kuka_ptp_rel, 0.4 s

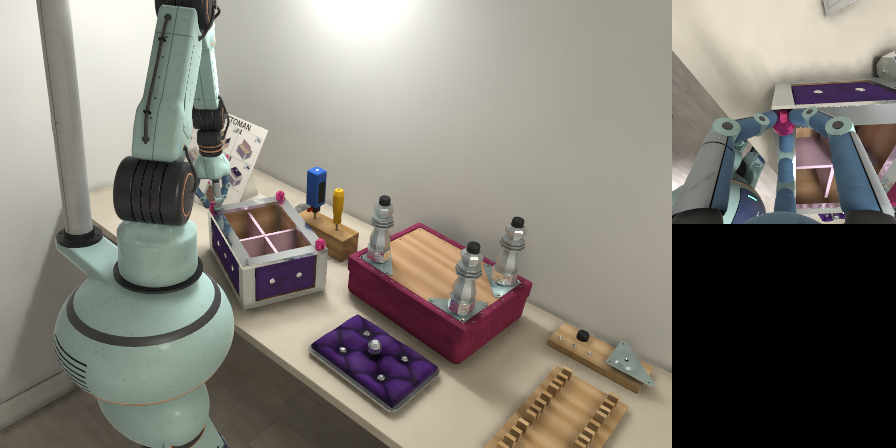R joints -40 32 120 -7 26 101, 325 272 149, 1 -1 -100, 57 -82 1, 19, tips 0 -17 146, 16 6 146, -14 11 146. Torso joints 321. Base. Camera -496 -825 903, 67 54 -51, 66 -75 6

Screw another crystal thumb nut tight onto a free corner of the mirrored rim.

PTP_REL {A1 0.10, A2 0.06, A3 -0.13, A4 0.46, A5 0.17, A6 3.97}
GRIP(4.4)
SET_index({index_x -1.1, index_y 2.0, index_z -0.2})
SET_middle({middle_x -1.1, middle_y -2.0, middle_z -1.0})
